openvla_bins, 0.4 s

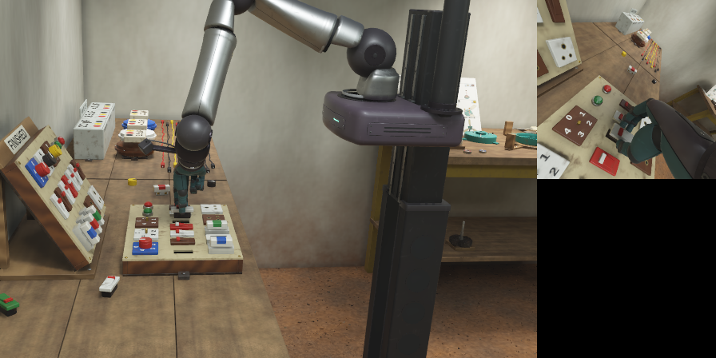R -209 66 1425, -6 96 29, -19 -29 94, 19, tips 15 29 124, 24 64 126, 6 63 125, -10 43 56, -22 41 51. Base. Camera 559, 6 -96 -28

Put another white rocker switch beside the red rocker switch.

128 128 129 128 129 128 10 128 128 128 128 128 128 128 128 128 128 128 128 128 128 128 128 128 128
